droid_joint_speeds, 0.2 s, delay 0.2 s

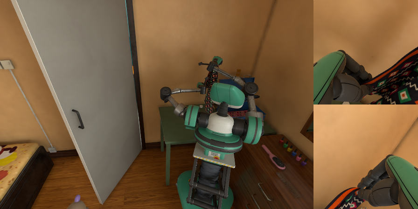R joints 146 -7 -85 62 42 -90 72, 595 106 591, 75 -17 -64, 63 -13 77, 0, tips 15 39 125, 22 51 126, 4 49 126, -12 47 122, -28 49 109. L joints -41 119 73 131 38 -78 164, 584 173 373, 83 -45 -35, -48 -88 -1, 0, tips 14 -40 125, 24 -48 125, 4 -49 126, -13 -47 122, -28 -49 109. Torso joints 158. Base. Camera -916 87 1080, 78 32 -54, 36 -93 -3

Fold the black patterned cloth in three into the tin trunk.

[0.03, 0.00, 0.06, 0.10, 0.05, -0.05, 0.02, 1.00, 0.000, 0.000, 0.000, 0.000, 0.000, 0.000, 0.000, 0.000, 0.000, 0.000, 0.000, 0.000, 0.000, 0.000, 0.000, 0.12, -0.75, -0.03, 0.03, 0.46, 0.95, -1.02, 1.00, 0.000, 0.000, 0.000, 0.000, 0.000, 0.000, 0.000, 0.000, 0.000, 0.000, 0.000, 0.000, 0.000, 0.000, 0.000, 0.000, 0.000, 0.000, 0.00]
